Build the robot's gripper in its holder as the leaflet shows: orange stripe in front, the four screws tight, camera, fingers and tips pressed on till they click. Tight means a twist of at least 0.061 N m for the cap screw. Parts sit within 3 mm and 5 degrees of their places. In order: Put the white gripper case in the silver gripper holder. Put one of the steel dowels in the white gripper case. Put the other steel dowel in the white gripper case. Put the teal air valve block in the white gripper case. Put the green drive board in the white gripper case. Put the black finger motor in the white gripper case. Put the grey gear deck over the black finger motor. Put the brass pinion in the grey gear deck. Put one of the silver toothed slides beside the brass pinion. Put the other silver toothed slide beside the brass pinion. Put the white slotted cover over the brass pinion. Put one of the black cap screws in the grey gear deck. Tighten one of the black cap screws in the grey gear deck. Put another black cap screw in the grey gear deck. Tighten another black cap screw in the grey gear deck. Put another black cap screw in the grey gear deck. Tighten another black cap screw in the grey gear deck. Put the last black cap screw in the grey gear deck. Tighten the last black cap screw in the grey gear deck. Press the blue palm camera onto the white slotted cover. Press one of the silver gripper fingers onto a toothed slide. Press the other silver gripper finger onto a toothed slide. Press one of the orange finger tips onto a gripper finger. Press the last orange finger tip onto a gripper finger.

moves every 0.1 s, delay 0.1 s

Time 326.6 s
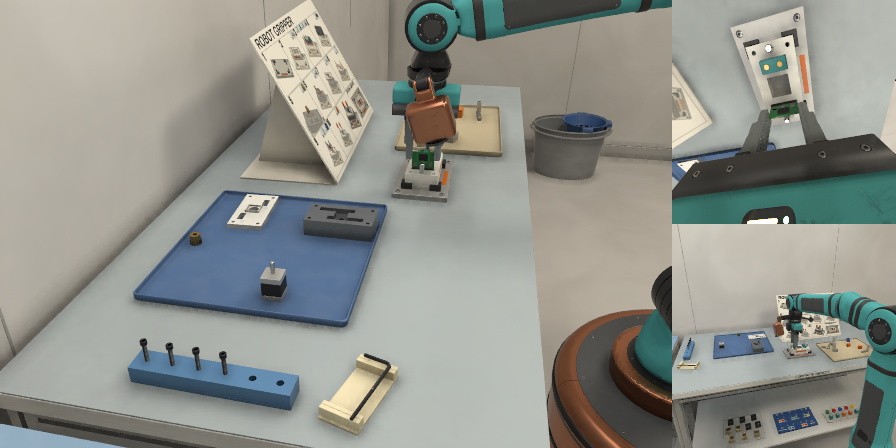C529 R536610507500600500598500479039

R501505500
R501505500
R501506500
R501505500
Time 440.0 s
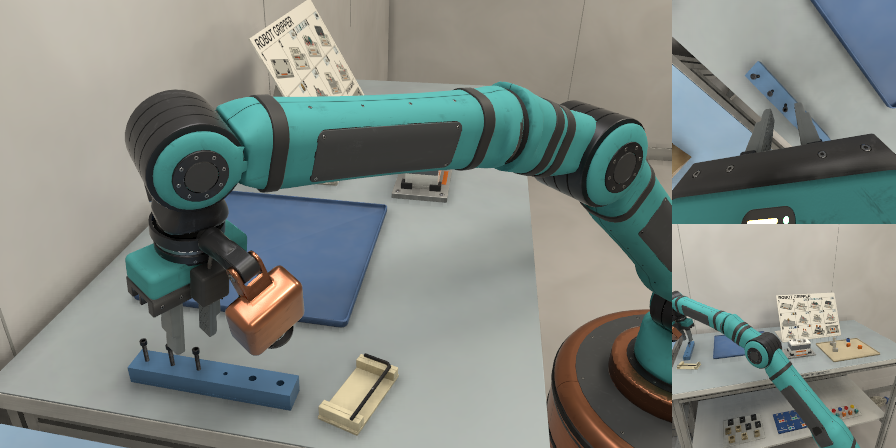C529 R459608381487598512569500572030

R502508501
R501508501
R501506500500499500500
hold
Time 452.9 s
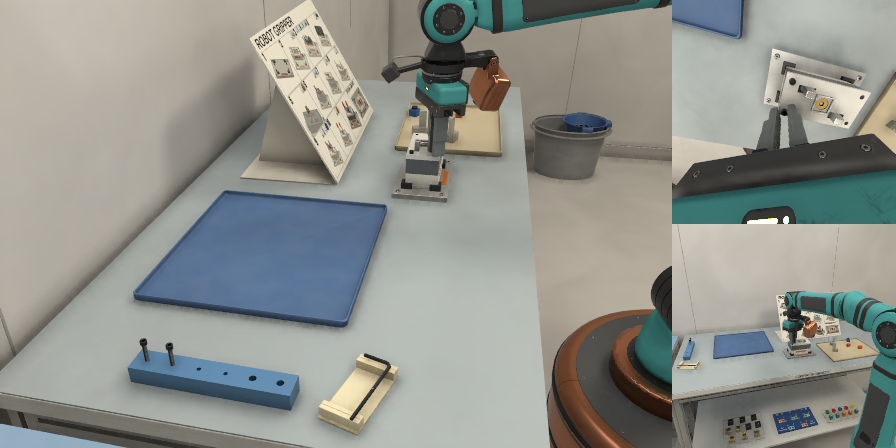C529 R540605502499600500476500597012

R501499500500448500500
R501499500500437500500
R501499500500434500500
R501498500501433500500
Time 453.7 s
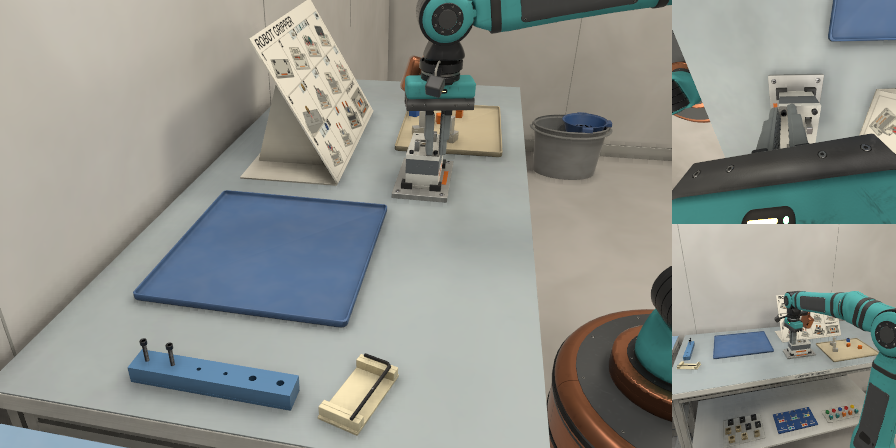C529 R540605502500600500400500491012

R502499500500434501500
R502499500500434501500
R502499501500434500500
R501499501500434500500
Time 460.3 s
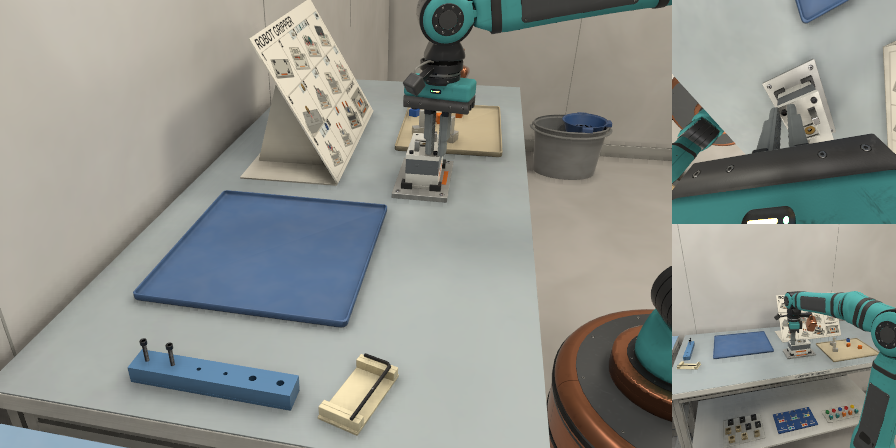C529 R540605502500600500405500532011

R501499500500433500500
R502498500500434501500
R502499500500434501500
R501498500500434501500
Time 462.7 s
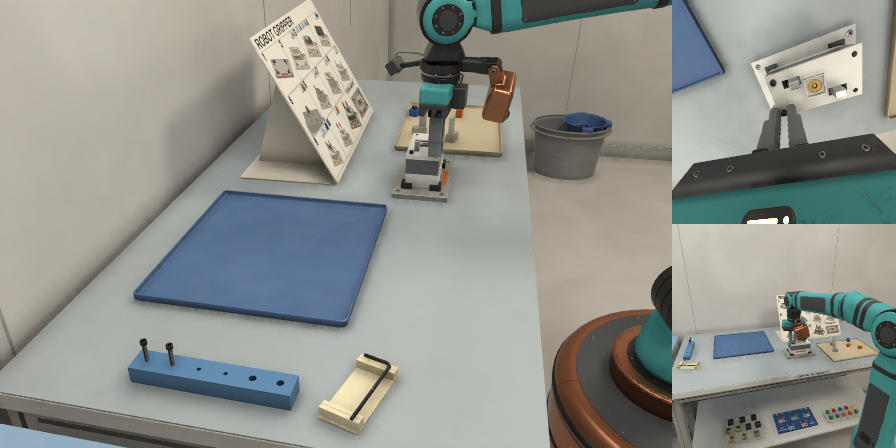C529 R540605502500600500527500596011

hold
R501499500
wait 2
R501499500500523500500
R501499500500545500500
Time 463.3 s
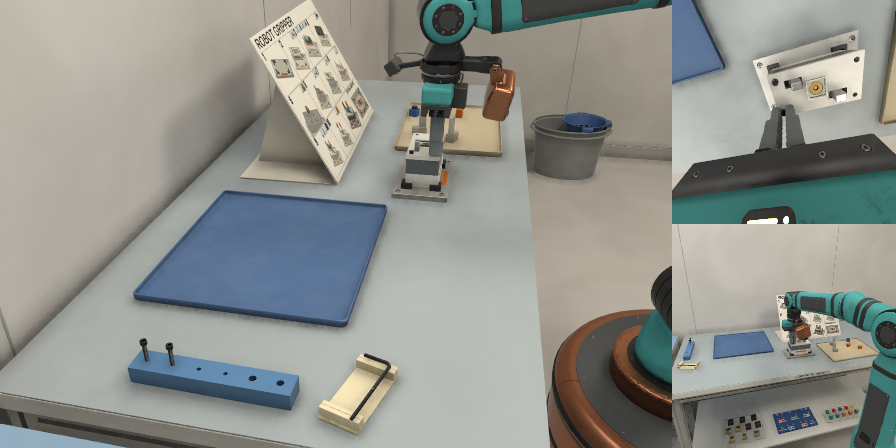C529 R540605502500600500525500597007

R501499500500562500500
R501499500499565500500
R501499500499566501500
R501499500499566501500
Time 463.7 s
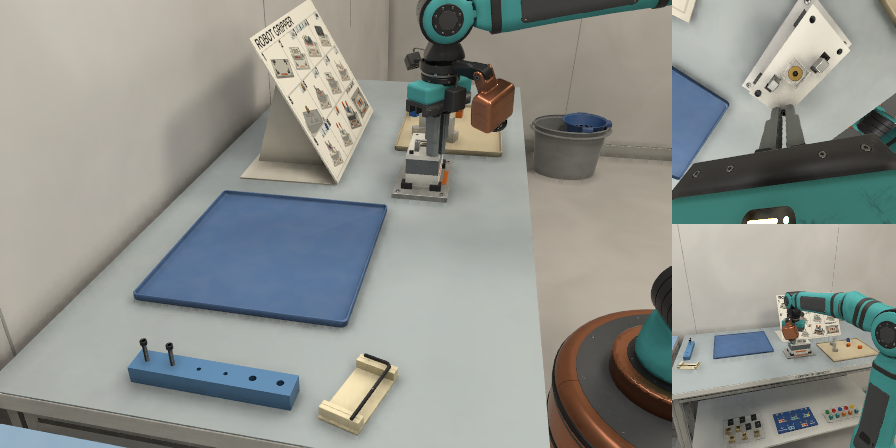C529 R540605502500600500582500557007

R501499500500566501500
R501499500500566500500
R501499500500567500500
R501499500500567501500
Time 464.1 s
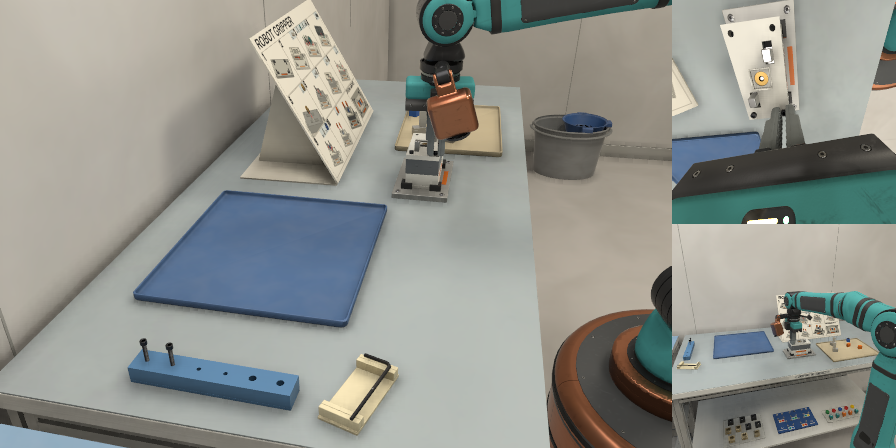C529 R540605502500600500599500490007

R501499500500566501500
R501499500500566501500
R501499500500566501500
R501499500500566501500
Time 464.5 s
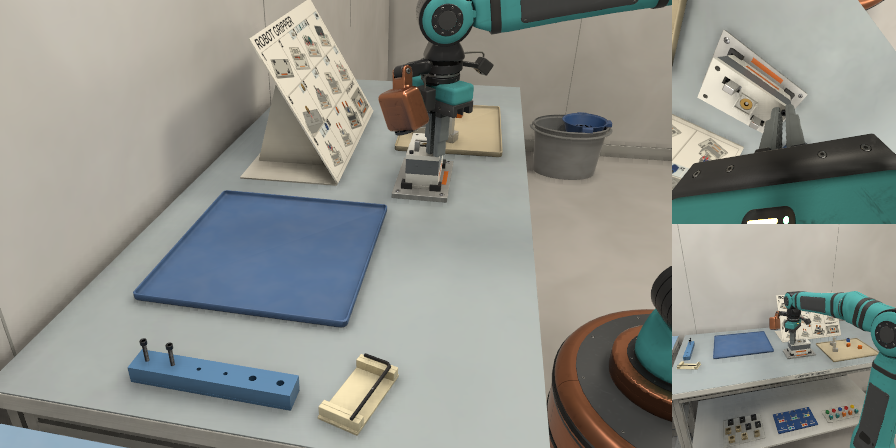C529 R540605502500600500552500415007

R501499500500566501500
R501499500500566500500
R501499500500567500500
R501499500500567500500
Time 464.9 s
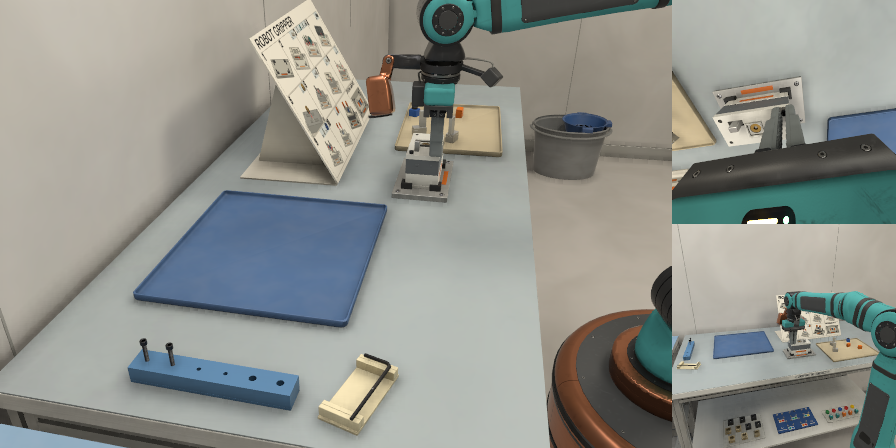C529 R540605502500600500475500403007

R501499500500566500500
R501499500500566500500
R501499500500566500500
R501499500500566500500
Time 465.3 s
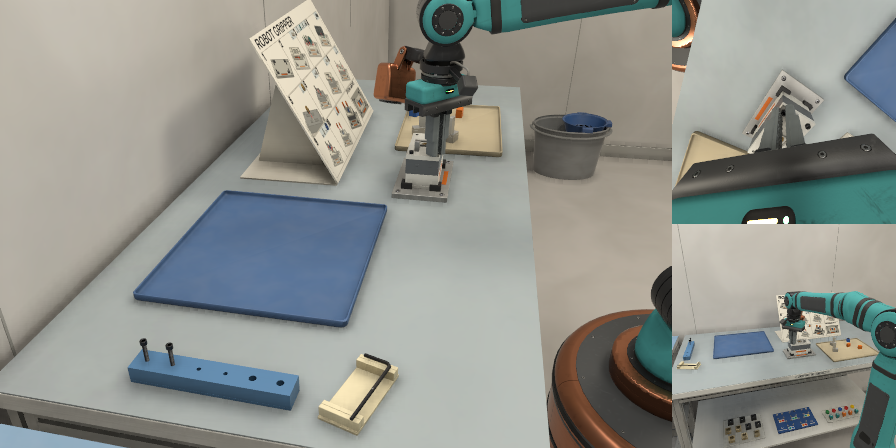C529 R540605502500600500412500452007

R501499500500566500500
R501499500500566500500
R501499500500566500500
R501499500500566500500
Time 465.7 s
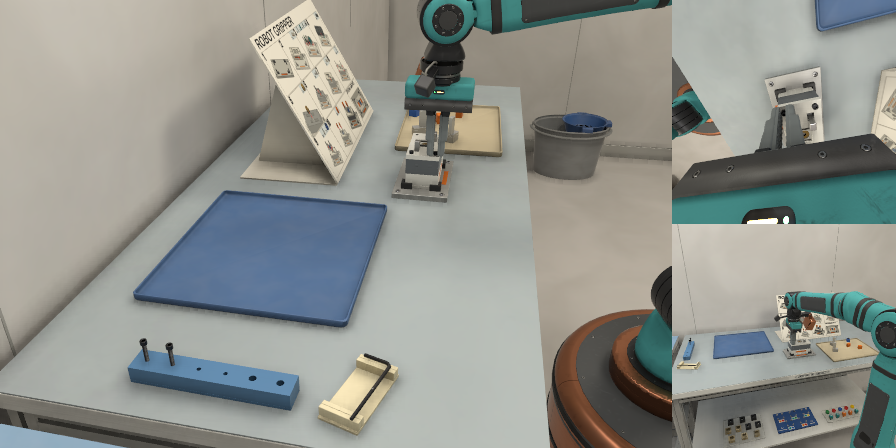C529 R540606502500600500405500530007

R501499500500567500500
R501499500500567500500
R501499500500556500514
R501499500500535500505
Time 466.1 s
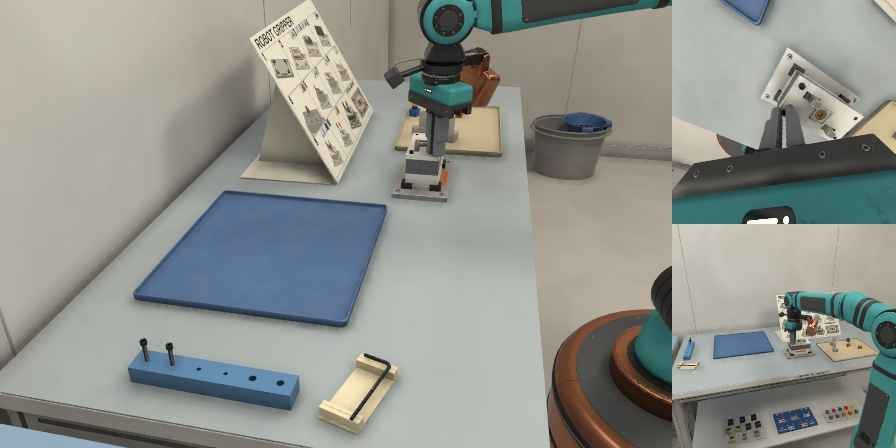C529 R540606502500600500456500590007

hold
hold
R501498500499489500500
R501498500500468500500
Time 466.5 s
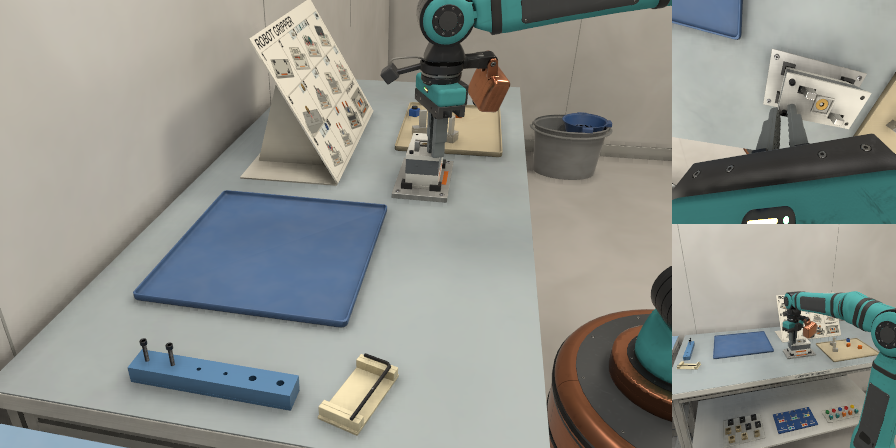C529 R540606502500600500476500597012

R501499500500448500500
R502499500500437500500
R502499500500434500500
R502499500500434500500
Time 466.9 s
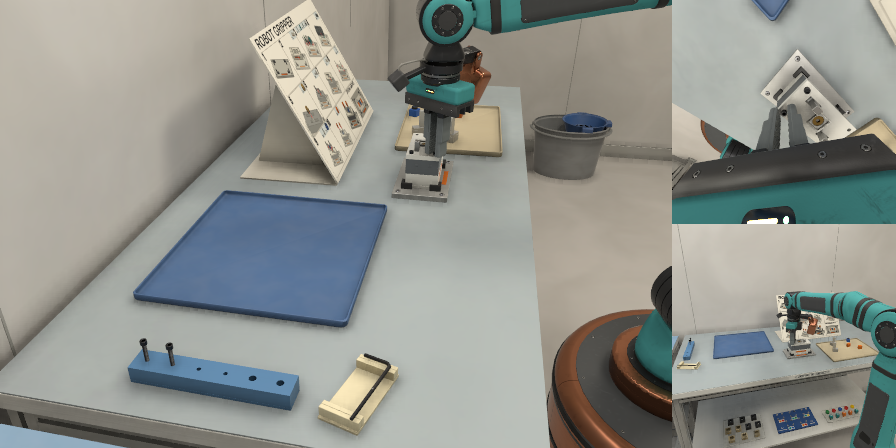C529 R540606502500600500425500566012

R501499500500434501500
R501499500500434501500
R501499500500433501500
R501498500501433500500
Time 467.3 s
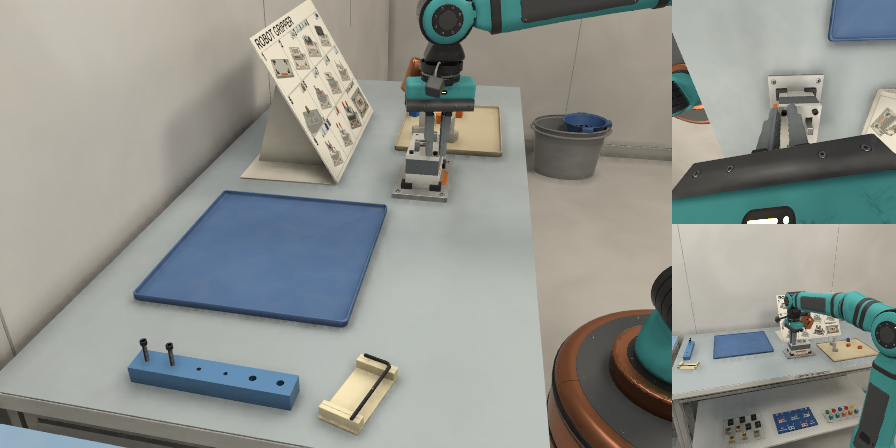C529 R540606502500600500400500492012

R501499500501433500500
R501499500500434500500
R502499500500434500500
R501498501500434500500
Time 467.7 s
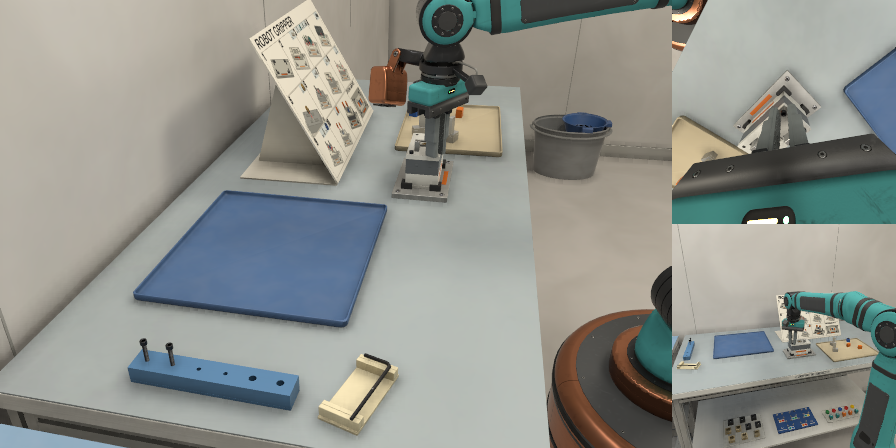C529 R540606502500600500438500422012

R501498501500434501500
R501499501500434500500
R501499500500434500500
R501499500500434500500
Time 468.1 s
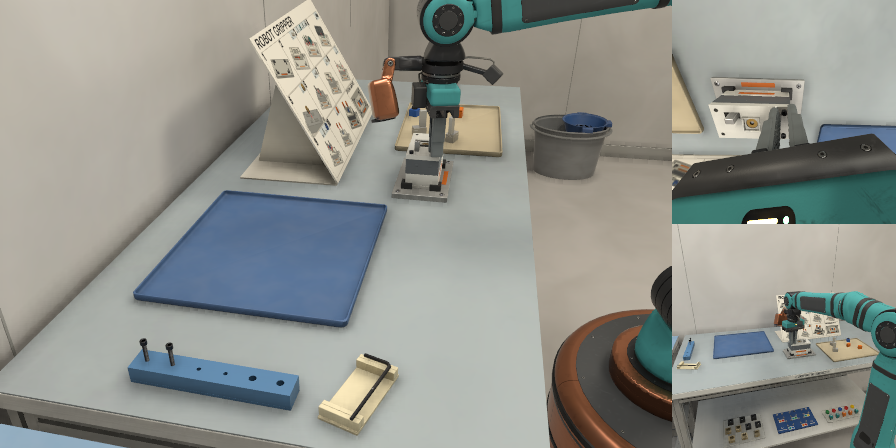C529 R540605502500600501514501401012

R501499500499434500500
R502499500499434500500
R501499500500434500500
R501499500500433500500
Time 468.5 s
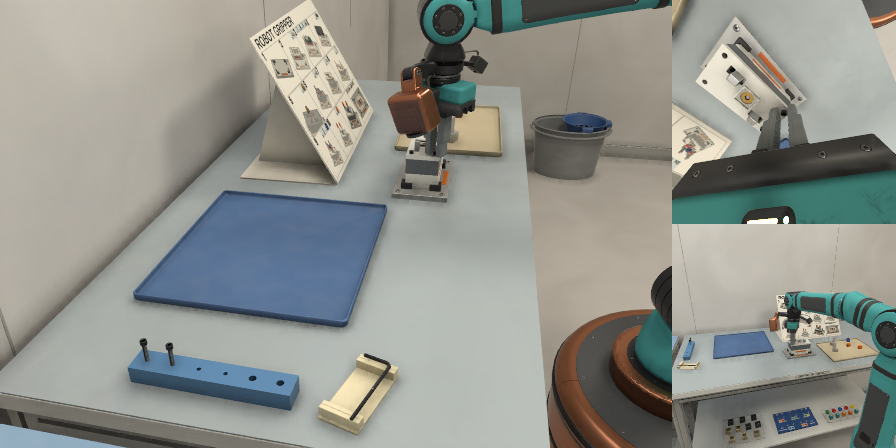C529 R540606502500600500581500441012

R501499500500433500500
R501499500500434500500
R501498500500434500500
R501498500501434500500
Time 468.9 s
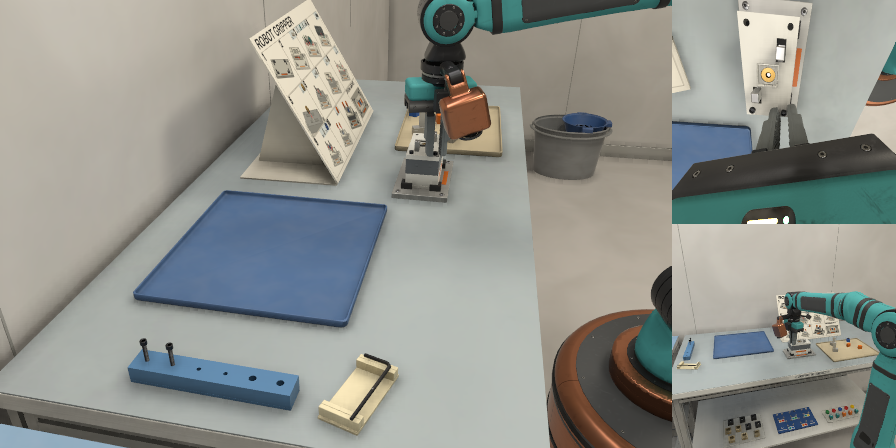C529 R540606502499600500598501519012

R501499500501434500500
R501499500501434500500
R501499500500435500500
R501499500500452500500
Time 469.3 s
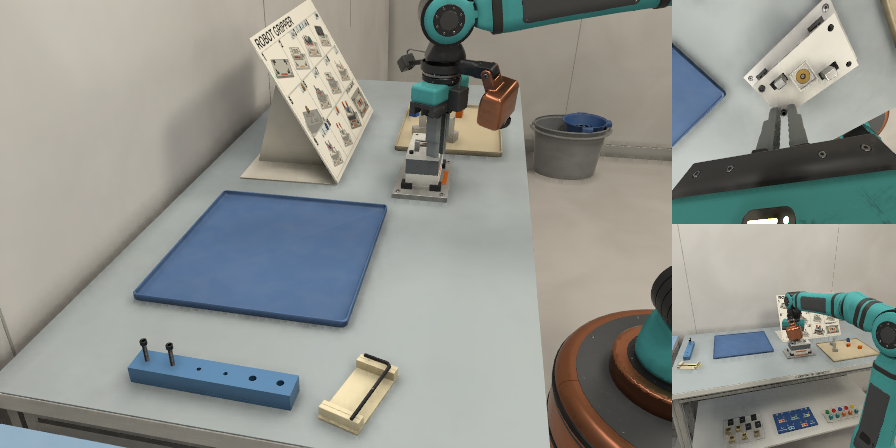C529 R540606502499600500554500584012

R501499500500474500488
hold
hold
hold
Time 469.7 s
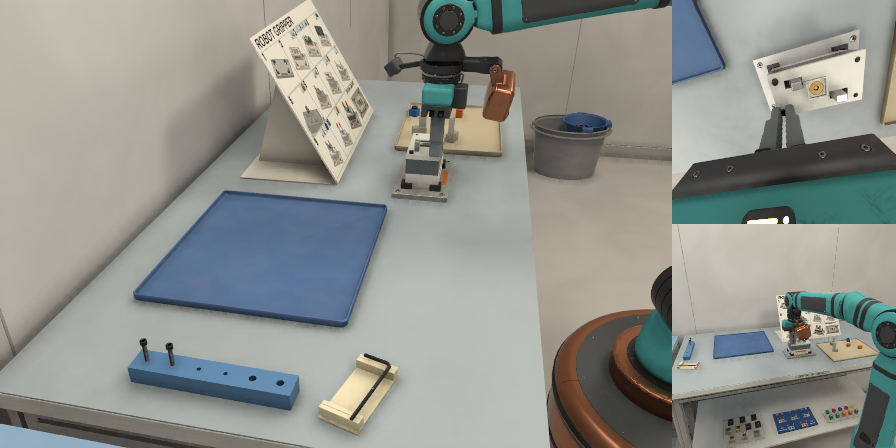C529 R540606502499600500524501597007

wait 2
R501499500500522500500
R501499500500545500500
R501499500500562500500
R501499500500566500500
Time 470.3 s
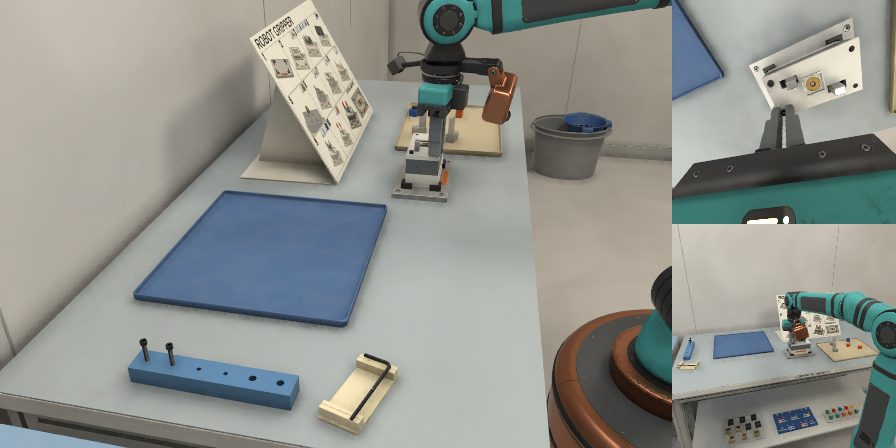C529 R540606502499600500545500589007

R501499500500566500500
R501499500499566500500
R501499500499566500500
R501499500499566500500
